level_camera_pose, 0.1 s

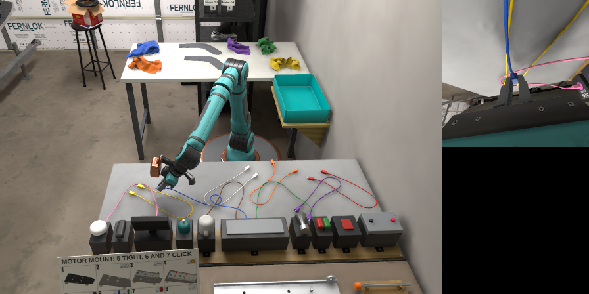R -250 1147 1078, -59 81 2, -3 0 -100, 13. Camera 1209, 1 65 76, 100 -1 0
R438787519441581502497500400013

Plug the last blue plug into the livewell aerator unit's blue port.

R442780514442580487522500402000
